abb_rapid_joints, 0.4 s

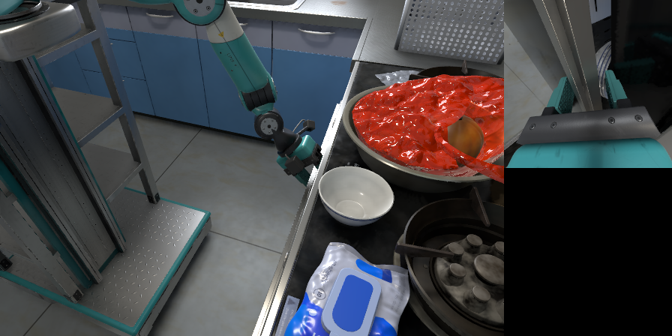R joints -29 98 64 22 -22 -60, 786 98 663, 71 0 -71, 71 0 71, 53. Torso joints 763. Camera 859 -506 1229, -29 68 -67, 93 36 -3
MoveAbsJ [-28.7,98.4,64.3,21.7,-22.4,-60.3], vmax, fine, tool0;
g_MoveTo 53.0;
Set_torso [763.0];

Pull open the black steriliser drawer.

MoveAbsJ [-28.7,98.3,64.4,21.7,-22.5,-60.3], vmax, fine, tool0;
g_MoveTo 14.5;
